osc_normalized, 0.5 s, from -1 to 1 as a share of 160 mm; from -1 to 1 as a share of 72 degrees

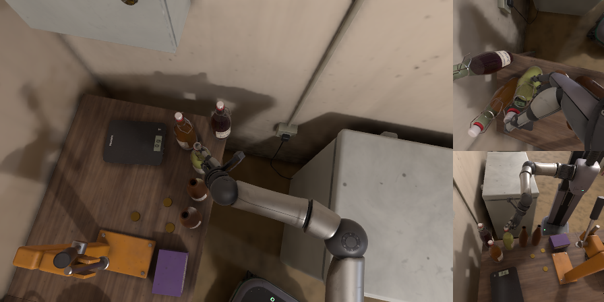R 595 -450 207, 88 -39 -26, -28 0 -96, 66, tips 13 -12 103, 19 97 101, 5 36 63, -9 34 55. Camera 416 -283 1037, 15 -24 -96, -85 -52 0

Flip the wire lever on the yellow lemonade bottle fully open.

[-0.001, -0.006, -0.007, 0.000, 0.000, 0.000, -0.41, 0.000, 0.000, 0.000, -0.039, -0.139, 0.035, 0.000, 0.000, 0.000, 0.000, 0.000, 0.000]
